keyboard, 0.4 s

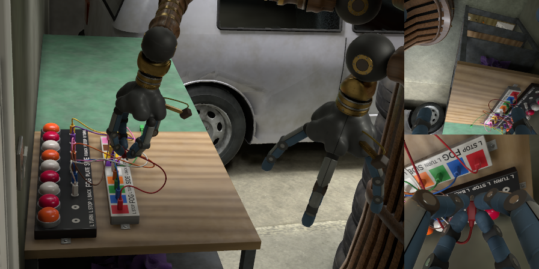R -118 685 1378, -21 98 4, -80 -15 -58, 17, tips 0 -17 179, 18 0 179, 1 19 179, -19 -1 179. L 287 563 1050, -9 98 19, -35 15 -93, 195, tips 0 110 179, 110 0 179, 0 -110 179, -110 0 179. Base. Camera 885, 4 42 91, 100 -10 0

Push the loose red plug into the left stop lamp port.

R> a53 f28 s21 i2 e15 j6 x15 middle 0 -1 0 ring 1 1 0
